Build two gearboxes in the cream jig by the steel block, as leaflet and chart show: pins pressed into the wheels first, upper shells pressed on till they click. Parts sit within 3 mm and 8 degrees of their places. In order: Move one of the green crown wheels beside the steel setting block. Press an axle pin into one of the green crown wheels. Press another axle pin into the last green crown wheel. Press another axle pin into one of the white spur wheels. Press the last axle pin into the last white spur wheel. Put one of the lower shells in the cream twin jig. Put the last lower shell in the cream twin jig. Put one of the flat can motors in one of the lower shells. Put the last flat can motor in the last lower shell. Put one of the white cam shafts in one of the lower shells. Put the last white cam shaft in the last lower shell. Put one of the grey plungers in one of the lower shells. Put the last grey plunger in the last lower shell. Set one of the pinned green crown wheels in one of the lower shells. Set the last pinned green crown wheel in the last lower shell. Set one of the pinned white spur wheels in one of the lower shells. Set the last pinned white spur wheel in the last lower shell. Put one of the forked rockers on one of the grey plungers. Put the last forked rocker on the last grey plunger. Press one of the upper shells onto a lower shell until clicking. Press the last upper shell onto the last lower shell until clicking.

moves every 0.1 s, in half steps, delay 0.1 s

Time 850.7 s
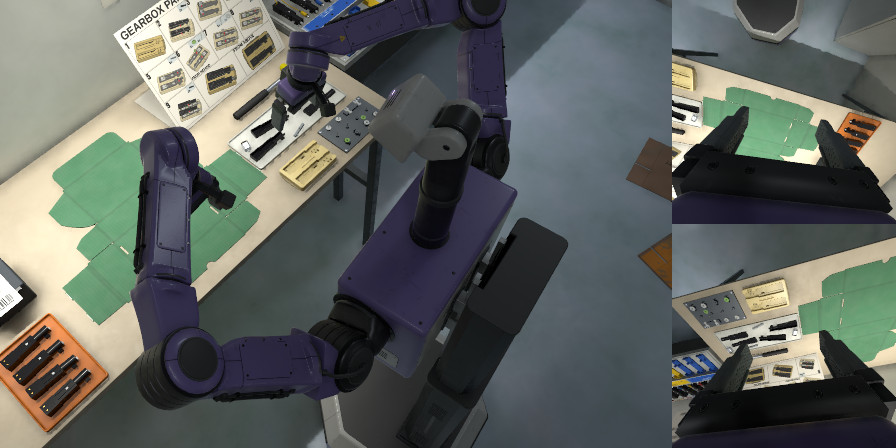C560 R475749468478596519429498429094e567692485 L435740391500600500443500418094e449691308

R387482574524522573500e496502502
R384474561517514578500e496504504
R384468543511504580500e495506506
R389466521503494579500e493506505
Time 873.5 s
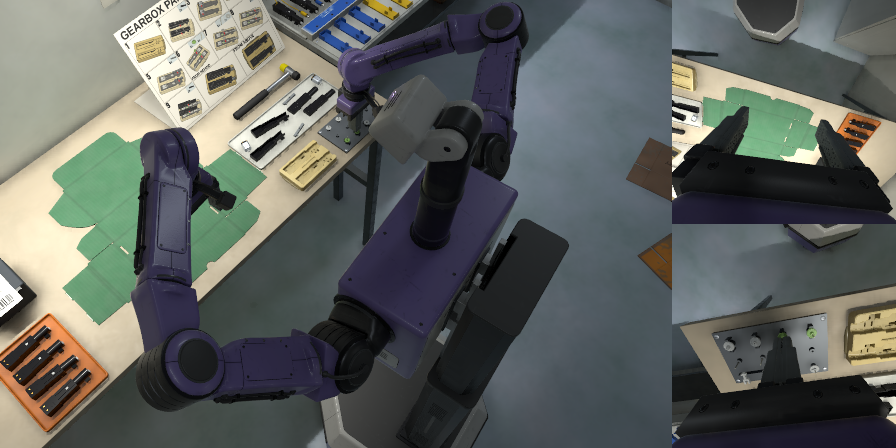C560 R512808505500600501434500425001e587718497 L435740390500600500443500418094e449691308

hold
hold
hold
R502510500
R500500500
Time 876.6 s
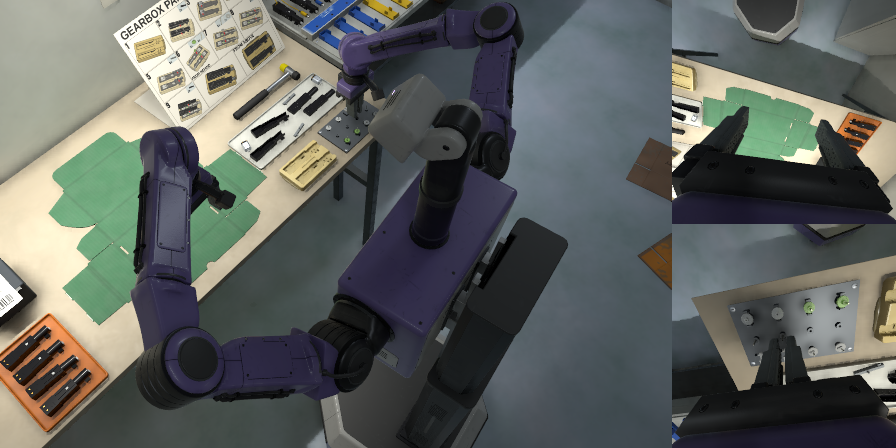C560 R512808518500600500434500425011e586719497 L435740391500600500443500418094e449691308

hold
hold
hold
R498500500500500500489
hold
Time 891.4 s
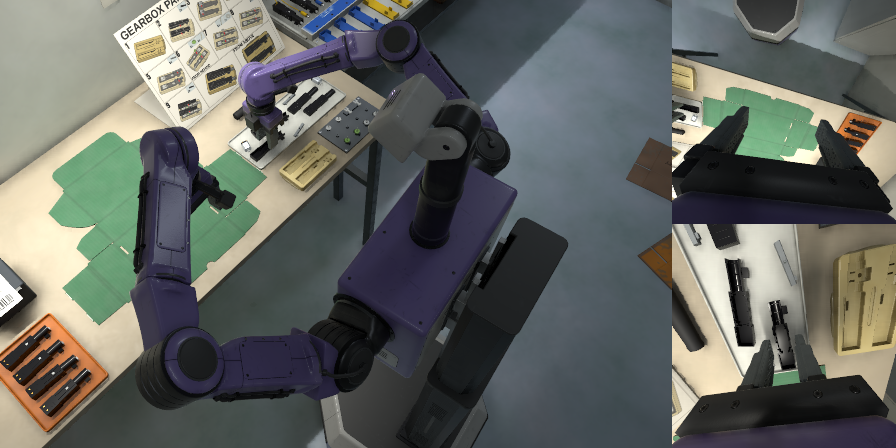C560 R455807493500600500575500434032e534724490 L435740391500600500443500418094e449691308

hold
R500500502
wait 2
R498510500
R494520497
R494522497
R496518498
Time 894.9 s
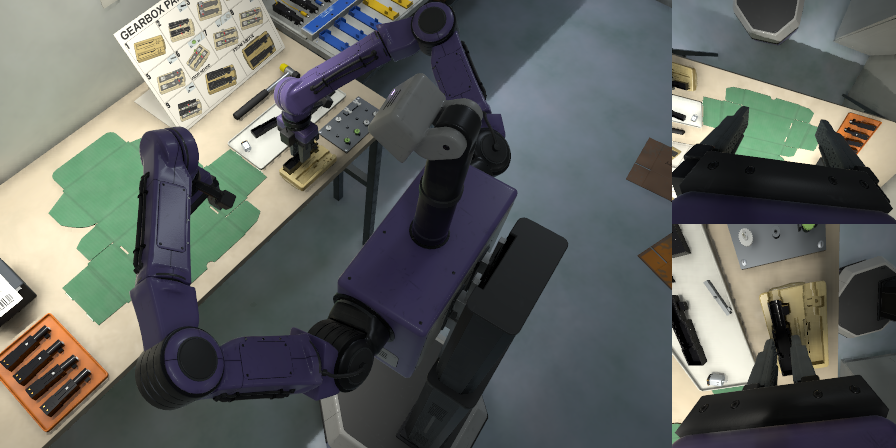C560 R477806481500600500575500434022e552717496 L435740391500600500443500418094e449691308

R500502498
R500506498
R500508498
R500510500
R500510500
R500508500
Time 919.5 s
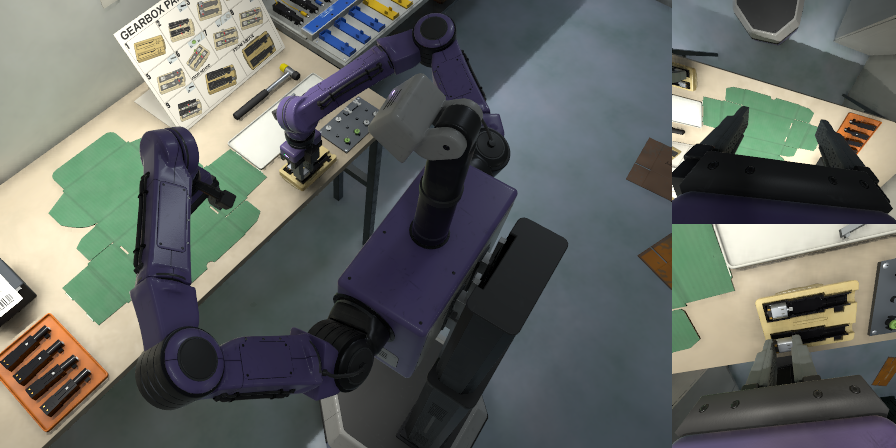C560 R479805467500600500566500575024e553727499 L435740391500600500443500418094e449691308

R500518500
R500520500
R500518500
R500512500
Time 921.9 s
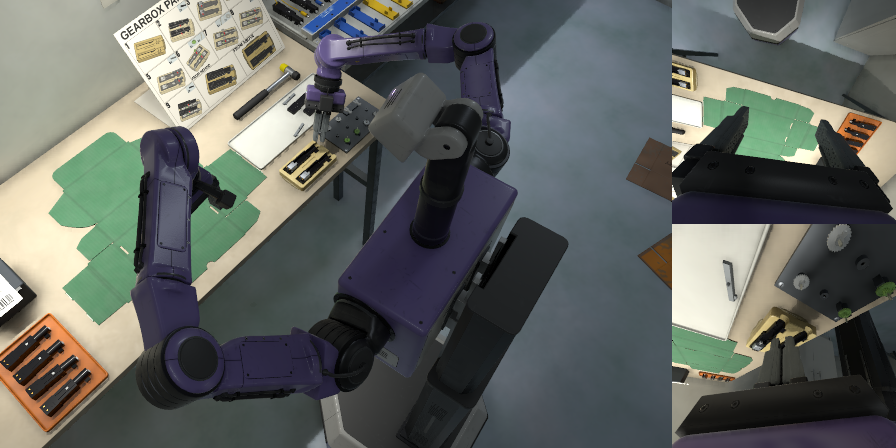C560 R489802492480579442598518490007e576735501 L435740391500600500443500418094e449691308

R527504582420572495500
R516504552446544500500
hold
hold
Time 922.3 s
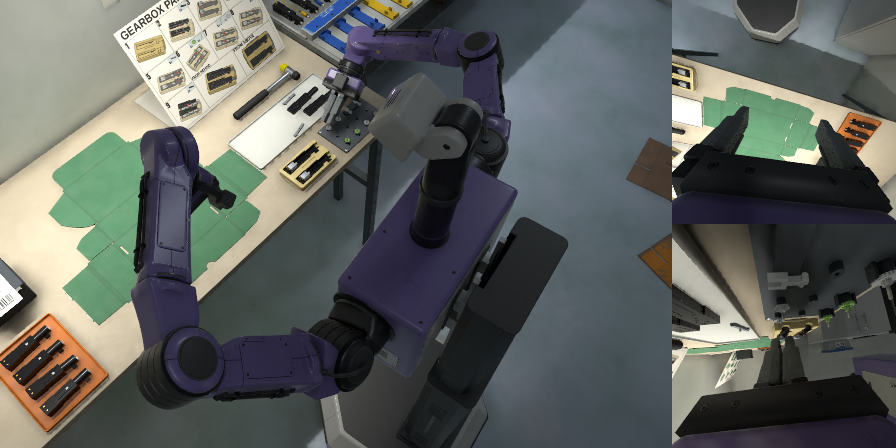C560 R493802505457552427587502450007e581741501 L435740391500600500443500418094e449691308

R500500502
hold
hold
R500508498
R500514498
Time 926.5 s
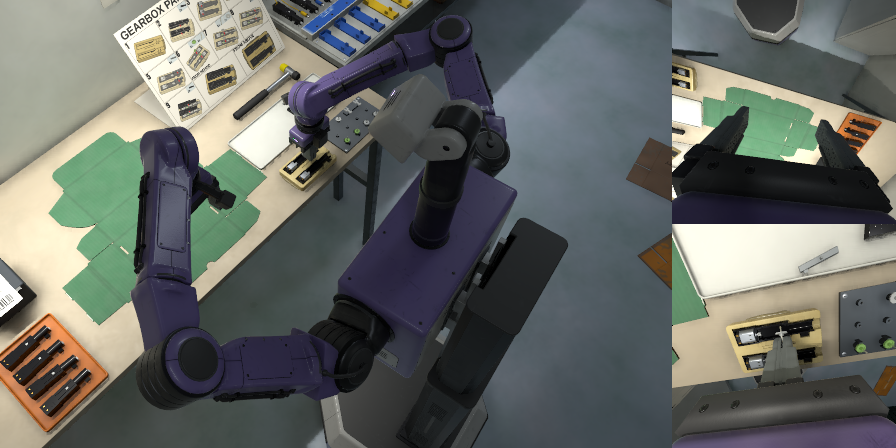C560 R483806480496600504566500575001e563730501 L435740391500600500443500418094e449691308

R500506500
R500508500
R500508500
R500508500
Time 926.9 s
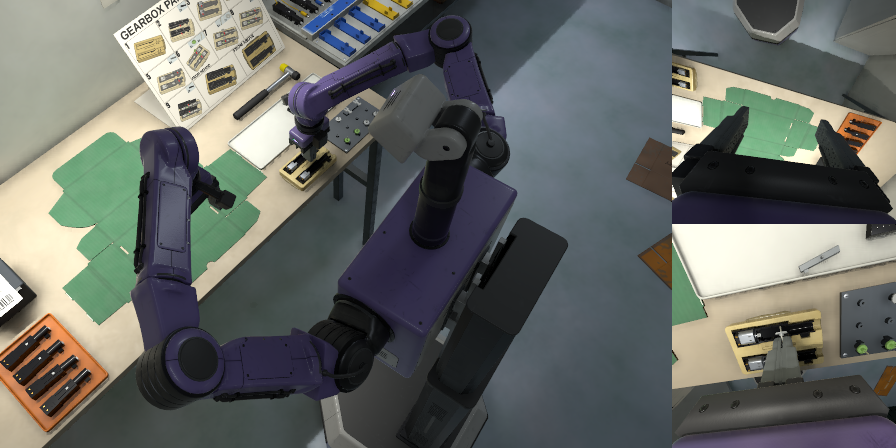C560 R482807480496600503566500575001e562731501 L435740391500600500443500418094e449691308

R500506502
R498506502
R498506504
hold
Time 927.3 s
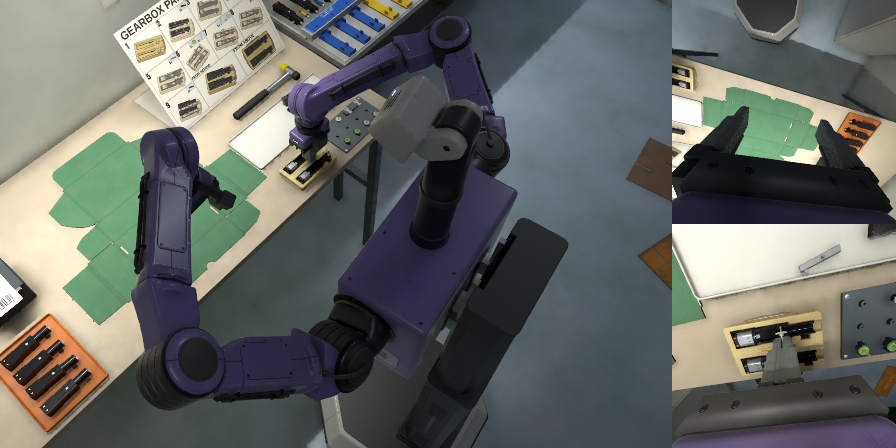C560 R482808480496600504566500575001e562731501 L435740391500600500443500418094e449691308

R500502502
hold
hold
hold
R500502500500500500507
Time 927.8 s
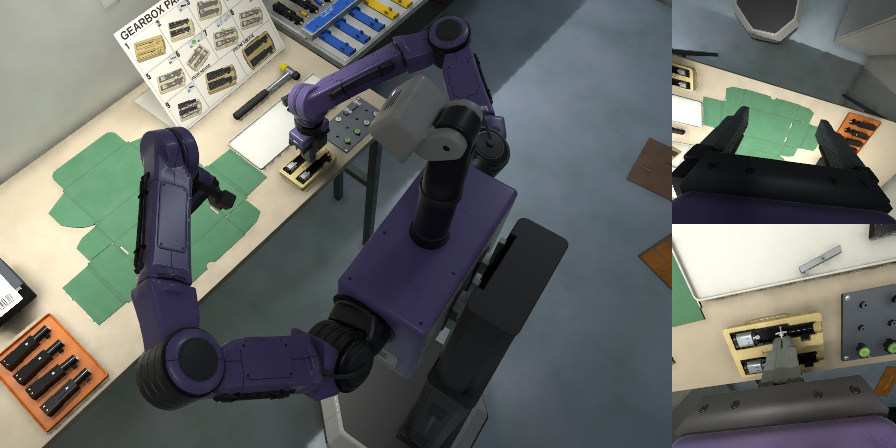C560 R482809481496600503566500575001e562731501 L435740391500600500443500418094e449691308

hold
hold
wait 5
R500492500
R500478500
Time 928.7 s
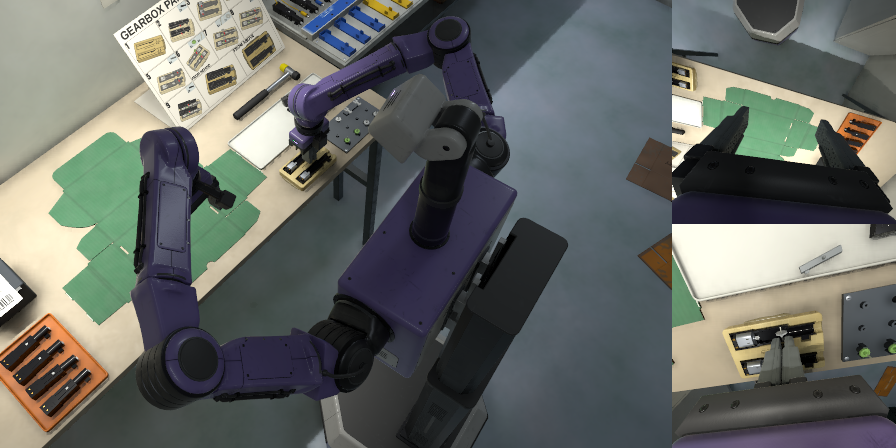C560 R482809481496600503566500575006e562731501 L435740391500600500443500418094e449691308

R500472500
R500476500
hold
hold
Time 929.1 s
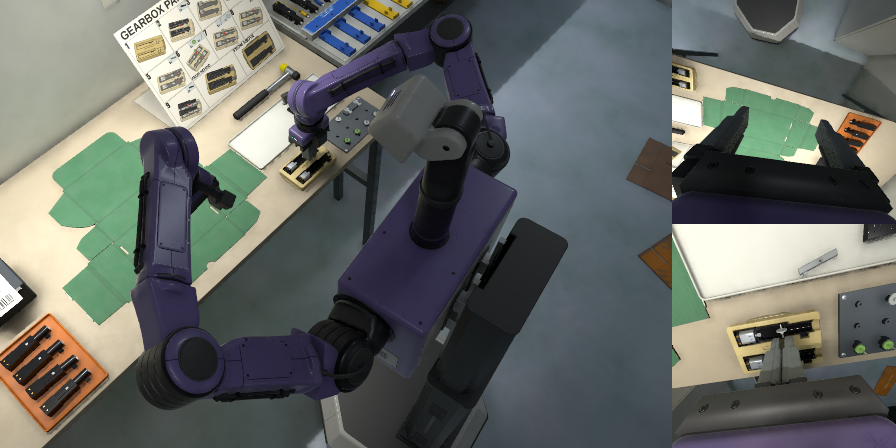C560 R482806481496600503566500575006e563730501 L435740391500600500443500418094e449691308

hold
hold
R507492509488514499500
R514484522474532497500
R525480543452562497500
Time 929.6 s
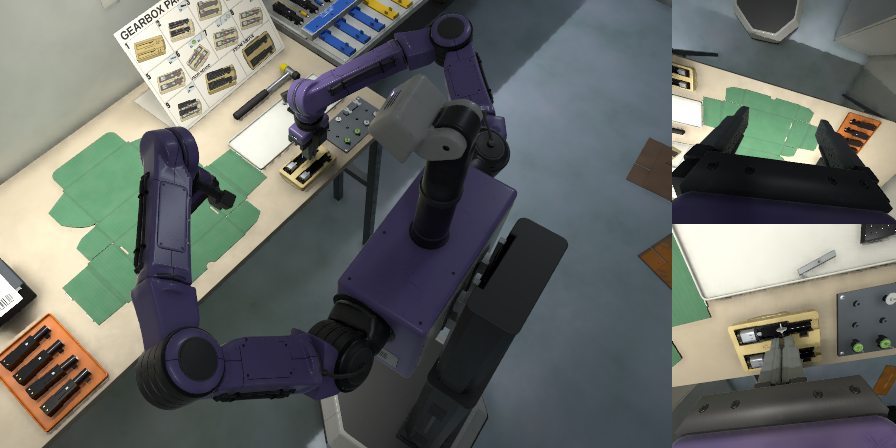C560 R482805481497600503567500575006e563730501 L435740391500600500443500418094e449691308

R535480560434588496500e574524504
R545484578424608499500
R550488588417618501500
R553494597415624500500
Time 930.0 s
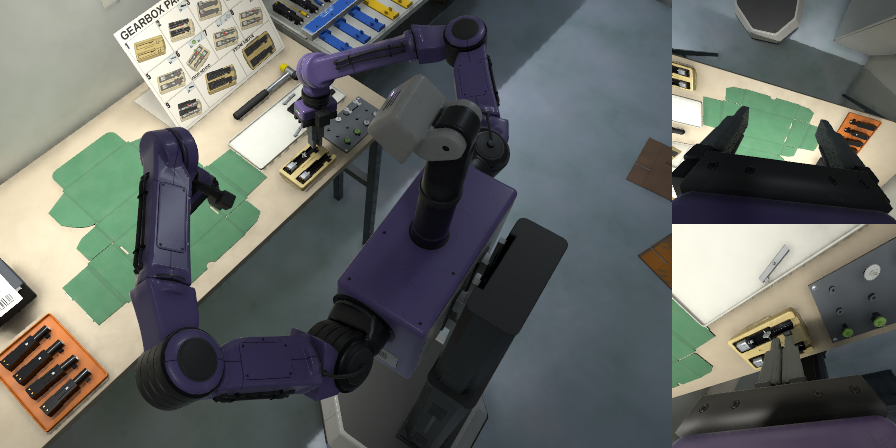C560 R487802488494597475590516541006e573732501 L435740391500600500443500418094e449691308

R551496598414624498500
R548500592409618500500
R541500585407610503500
R532504570418590509500
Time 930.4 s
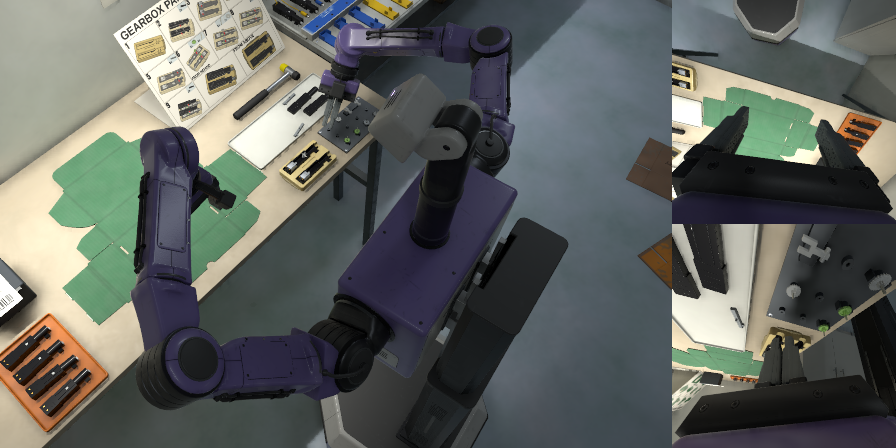C560 R495801503468578446593518469006e587737500 L435740391500600500443500418094e449691308

R526506555434566513500
R516506534458540511500
hold
hold
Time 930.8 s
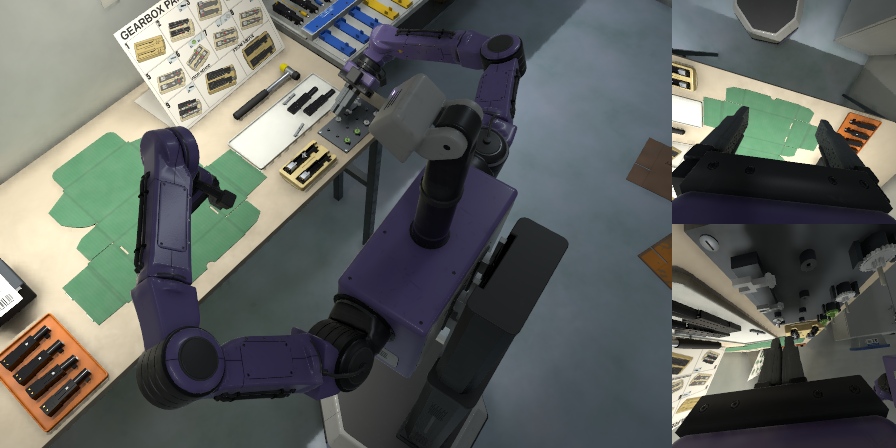C560 R499802512440553440572501430006e593741498 L435740391500600500443500418094e449691308

hold
R500500500
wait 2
R500506500
R500512498
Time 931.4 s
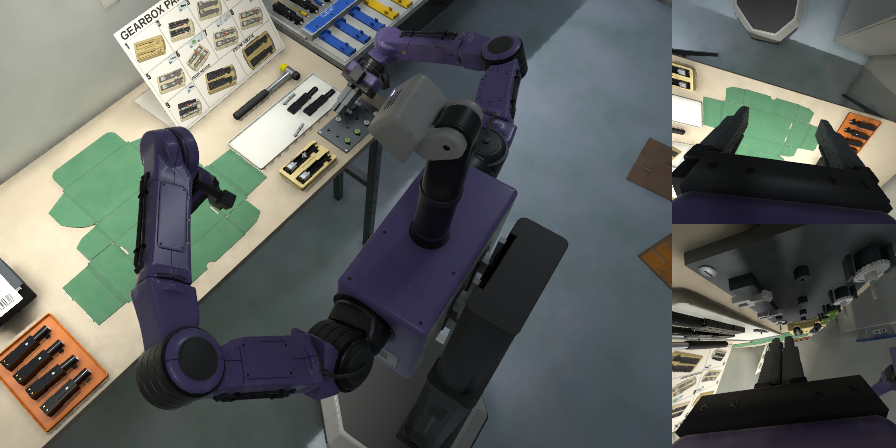C560 R500802513437550440569500428006e594741498 L435740391500600500443500418094e449691308

R500516498
R500516500
R500516500
R500514500
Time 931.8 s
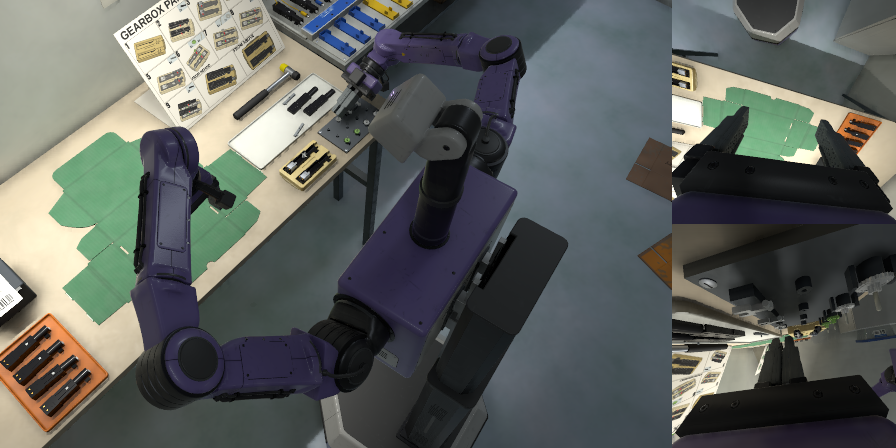C560 R500804513438550440569500428006e593742498 L435740391500600500443500418094e449691308

hold
hold
hold
R500500500500500500497
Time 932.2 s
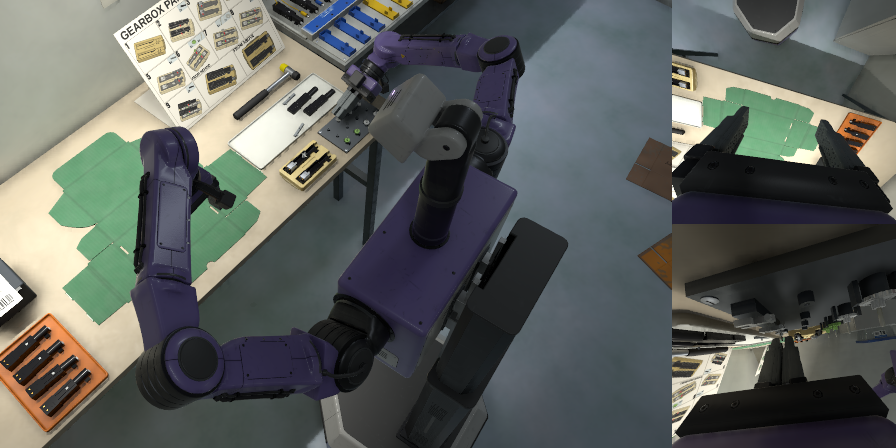C560 R500806513438550440569500428006e592742498 L435740391500600500443500418094e449691308

hold
hold
hold
R500492500
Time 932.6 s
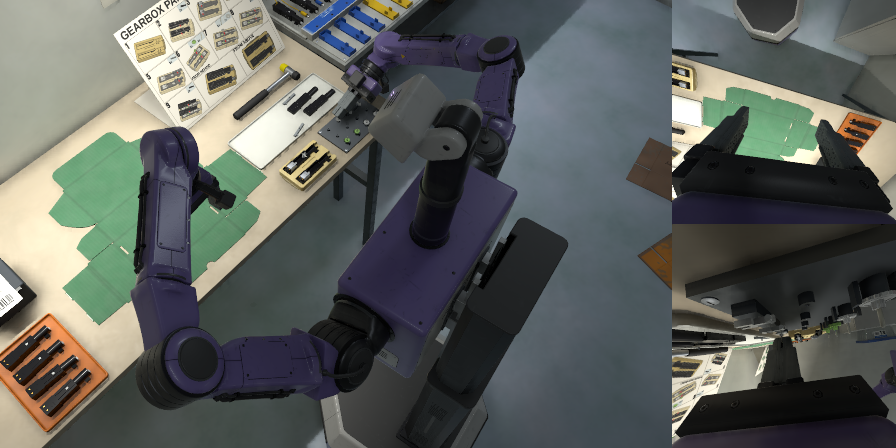C560 R500806513438550440569500428001e592742498 L435740391500600500443500418094e449691308

R500482498502498498500
R494476483515488496500
R488474462529474491500
R480480431554448488500
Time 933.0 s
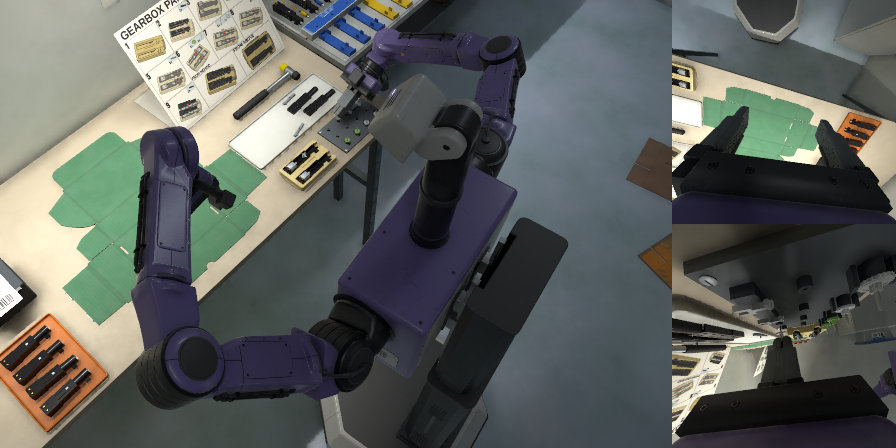C560 R499804512440552440571501430001e593741498 L435740391500600500443500418094e449691308

R474488406576424489500
R473494386587402494500e462474512
R472500378591388498500e446476514
R474504378589380500500
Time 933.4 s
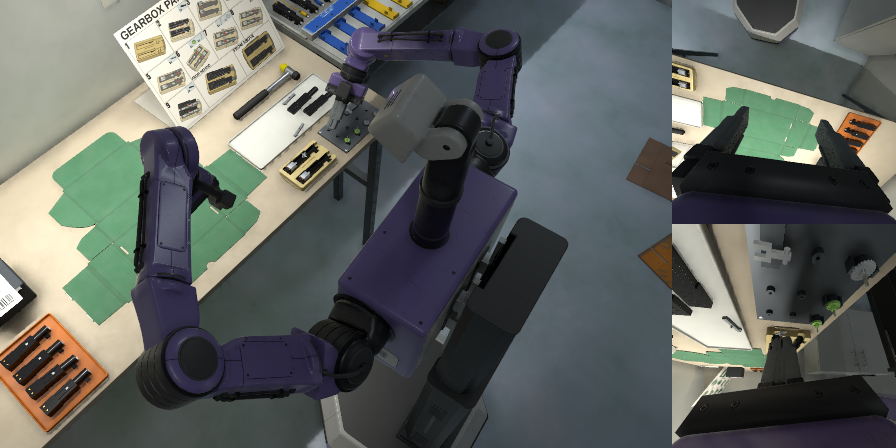C560 R496802498466577446593517467001e591738499 L435740391500600500443500418094e449691308

R477510385586376502500
R481514401584376502500
R485518418582382501500
R489518438572400502500e427482504
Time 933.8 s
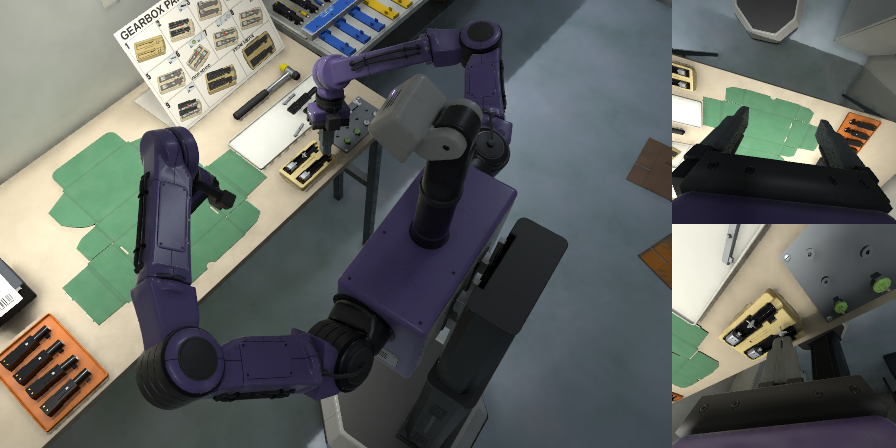C560 R492804480493596474591517538001e579734501 L435740391500600500443500418094e449691308

R491516457558424505500e442490499
R495510473536454504500
R497506488520476504500
hold
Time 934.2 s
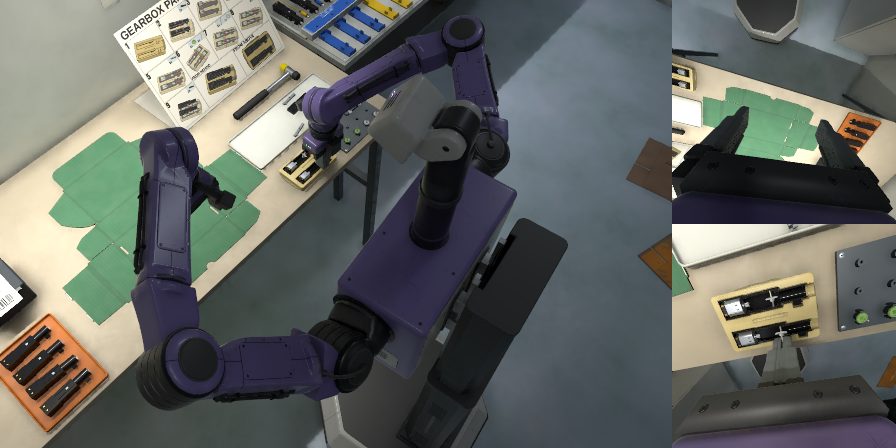C560 R491806473497600502568501574001e569731501 L435740391500600500443500418094e449691308

hold
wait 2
R500502500
R500504500
R500508500
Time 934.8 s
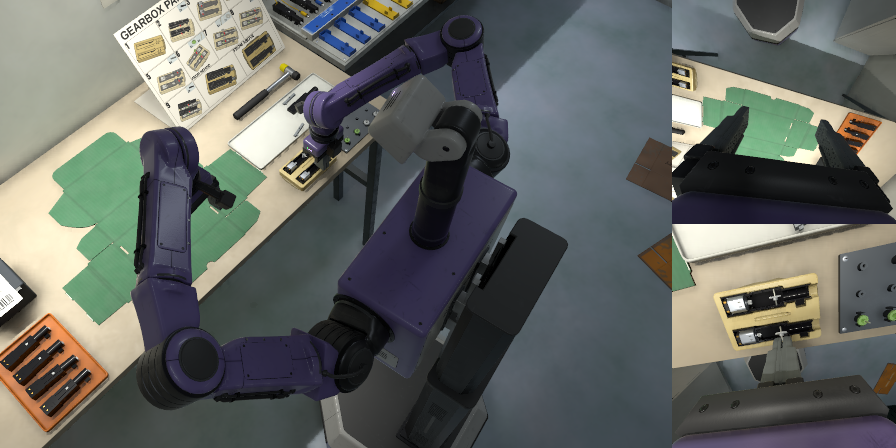C560 R491806473496600504566500575001e569731501 L435740391500600500443500418094e449692308

R500508500
R500510500
R500508500
R500506500
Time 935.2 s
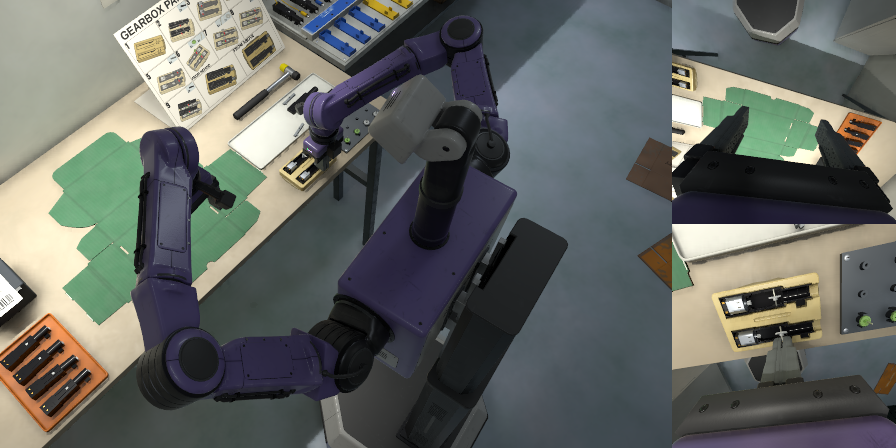C560 R491808473496600504566500575001e569731501 L435740391500600500443500418094e449692308

R500504500
R498504502
R498504502
hold
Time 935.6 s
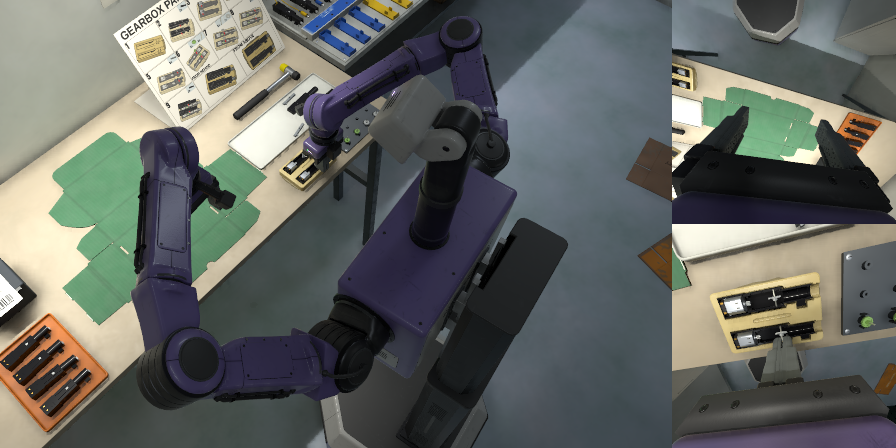C560 R491808473496600504566500575001e568732501 L435740391500600500443500418094e449692308

R500502500
hold
hold
R500502500500500500507
hold
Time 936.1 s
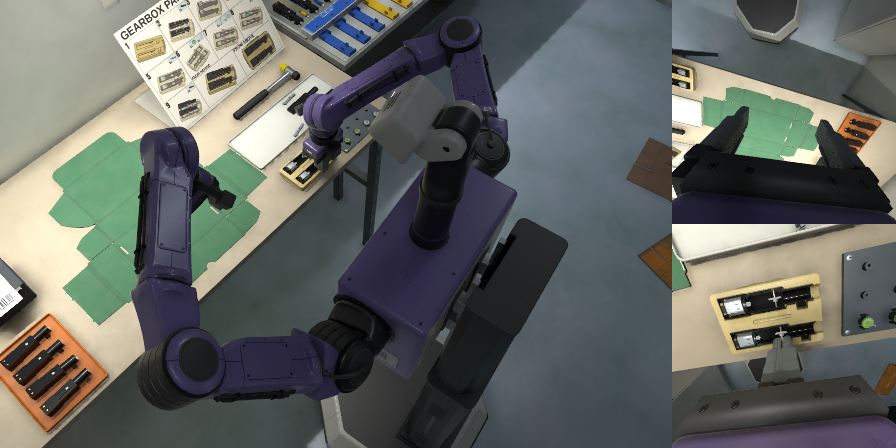C560 R491809473496600504566500575001e568732501 L435740391500600500443500418094e449692308

hold
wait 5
R500492500
R500478500
R500472500
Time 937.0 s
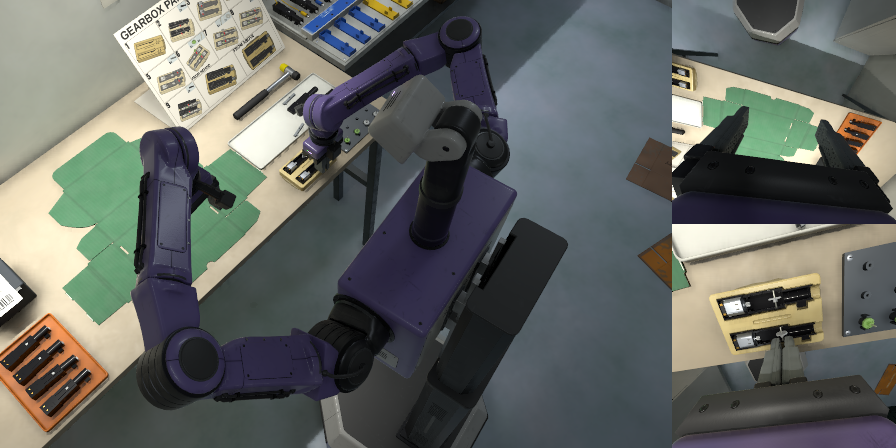C560 R490809473496600504566500575006e568732501 L435740391500600500443500418094e449692308

hold
R500488500
hold
hold
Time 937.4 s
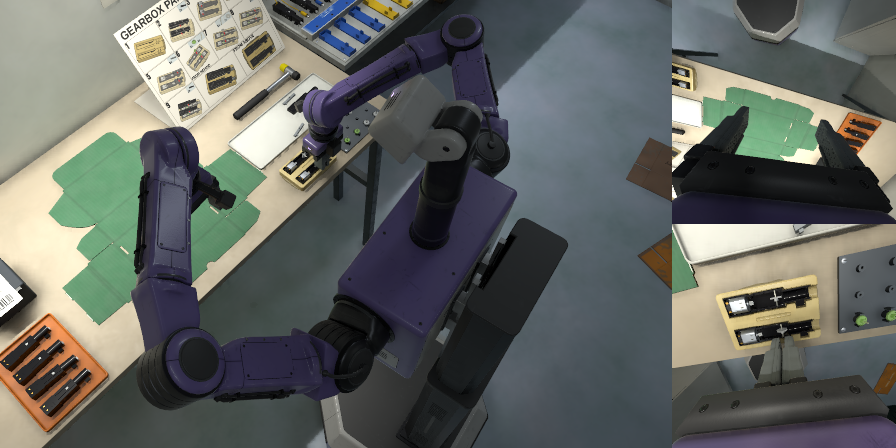C560 R490805473495600504566500575006e569730501 L435740391500600500443500418094e449692308

hold
R491492525498496498500
R480486552498490498506
R465488595496482496500
R453496626496478496500e480514502
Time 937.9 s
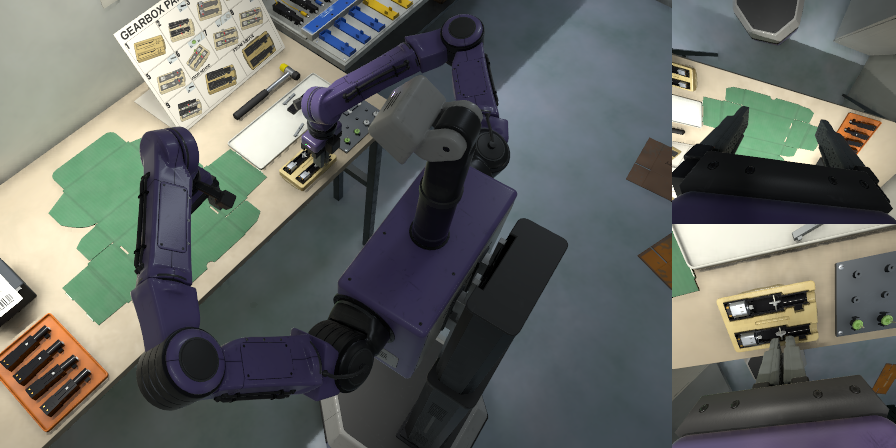C560 R489804476496600503565500576012e569730501 L435740391500600500443500418094e449692308

R448506641496474496500
R448514639496474496500
R458520618498476496500
R468520589498480498500
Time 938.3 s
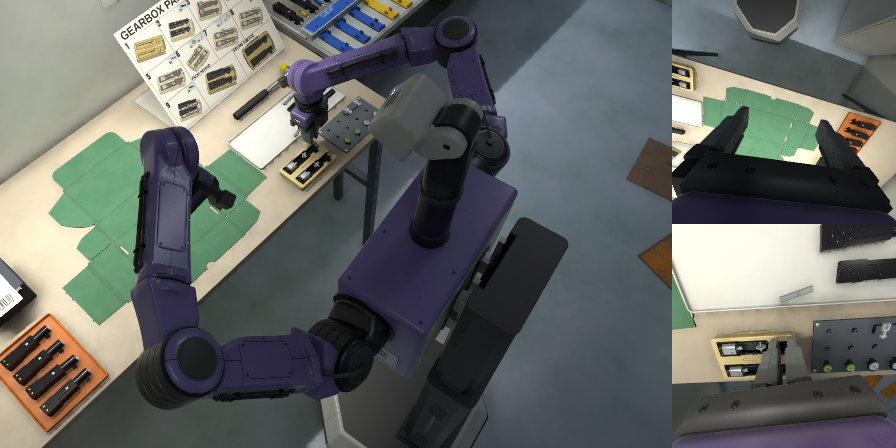C560 R482805495499600500555500584012e564732501 L435740391500600500443500418094e449691308

R479516556500486500500
hold
hold
hold
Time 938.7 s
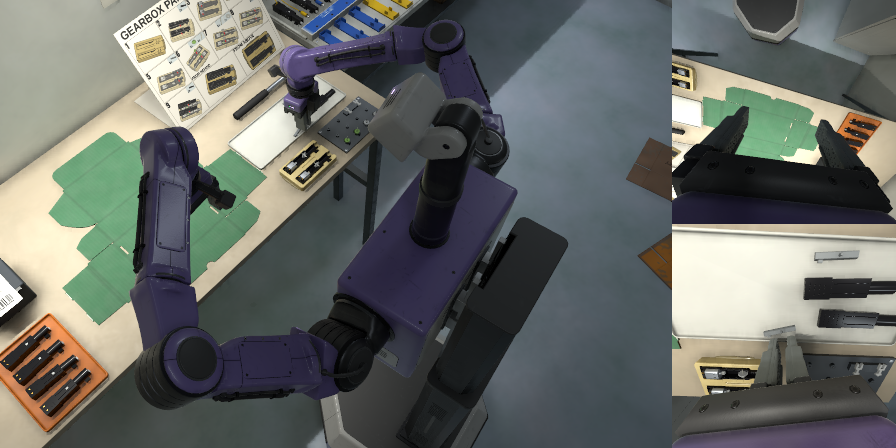C560 R478807507500600499547501588012e559734501 L435740391500600500443500418094e449691308

hold
hold
R496510498500498500500
R492520497500496500500
R493522495
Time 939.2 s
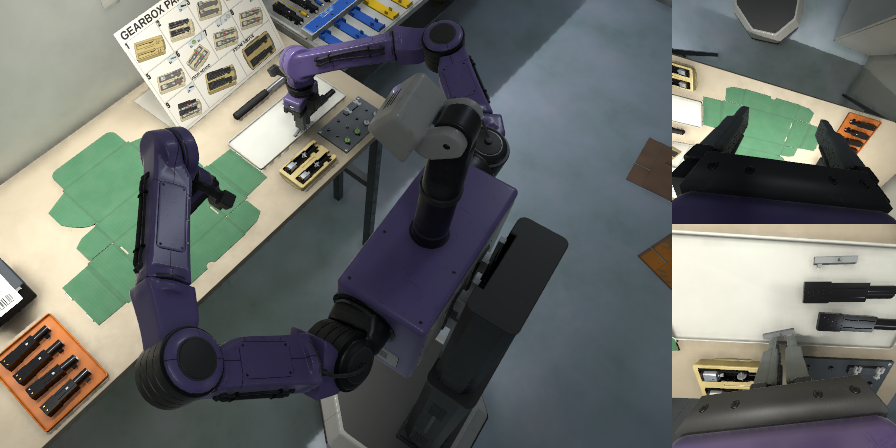C560 R477808507500600500546500589012e559734501 L435740391500600500443500418094e449691308

R494518497500496500500
R498514500
R500510500
hold
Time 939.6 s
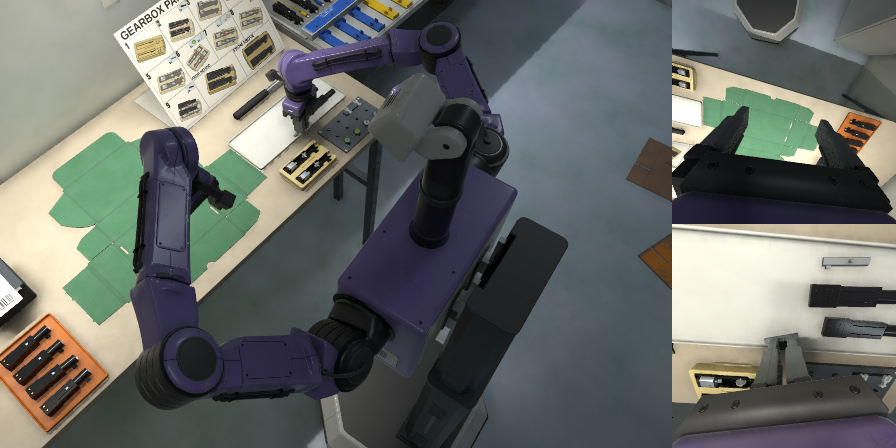C560 R476811507500600500545500590012e558735500 L435740391500600500443500418094e449691308

hold
hold
R500500500500500500488
R500500500
hold
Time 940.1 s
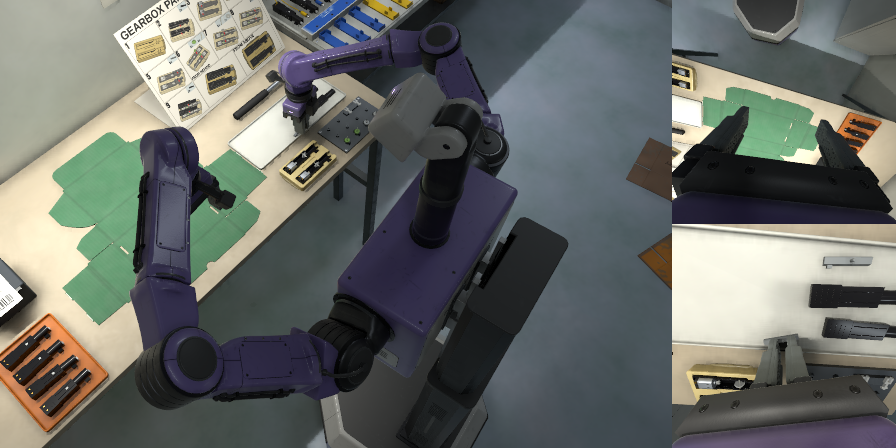C560 R477811507500600500544500590003e558735500 L435740391500600500443500418094e449691308

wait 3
R500494500
R500488500500502500500
R500484498500510500500
R503484494500522500500
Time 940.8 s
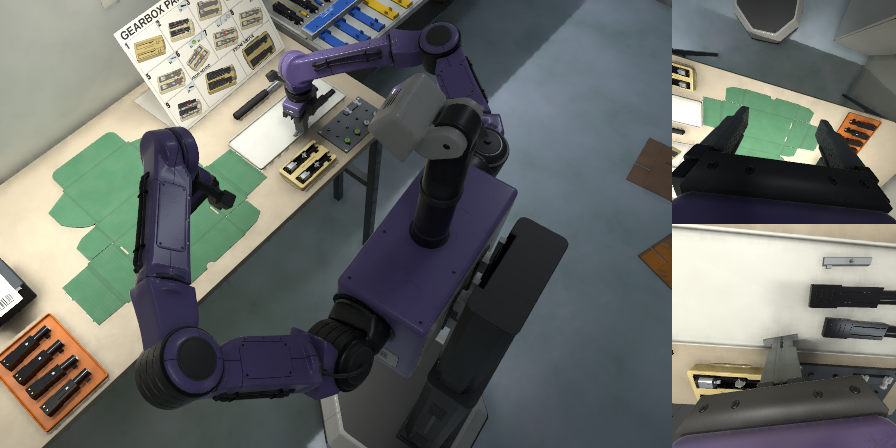C560 R476811507500600500545500590002e558735500 L435740391500600500443500418094e449691308

R503484488500546498500e502494500
R506486483500572498500
R504486478500600500500
R507486475500620500500
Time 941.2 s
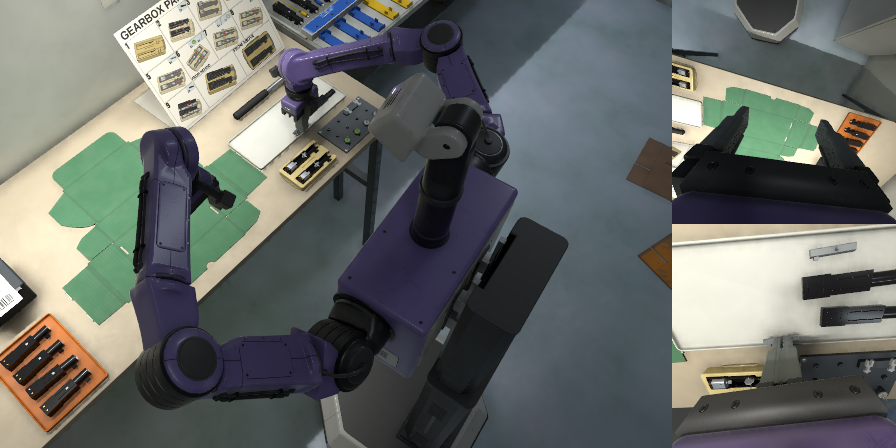C560 R477808505500600500561500579002e558734500 L435740391500600500443500418094e449691308

R507486471500634500500
R508488467500640498500e502472496
R508490465500644498500
R508490465500646500500
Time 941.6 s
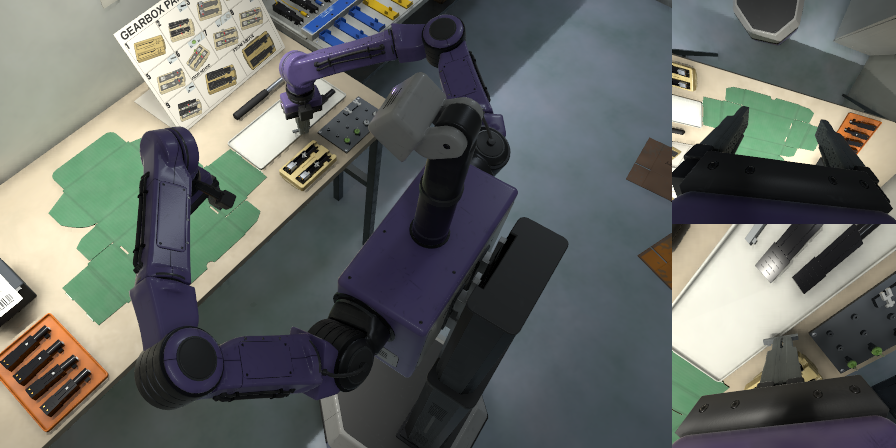C560 R478807501500600500597500525002e559729500 L435740391500600500443500418094e449691308

R508490467500646500500
R508492469500646500500e501468494
R509492473500646500500
R509494475498646500500
